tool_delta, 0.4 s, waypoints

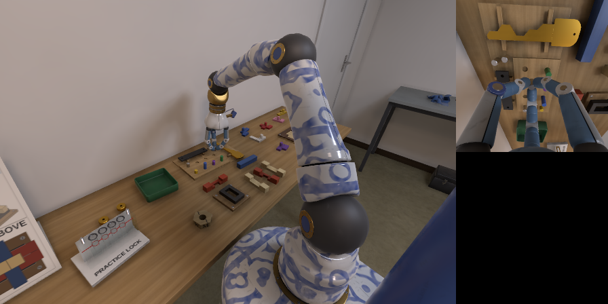R -26 465 768, -3 100 -1, 26 0 -97, 7, tips 0 -12 146, 9 5 146, -10 6 146. Base. Camera 529, 3 54 84, 100 -5 0

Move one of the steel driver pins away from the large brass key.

R491496528500500500493t500508496i489494493m511494494 B500500500
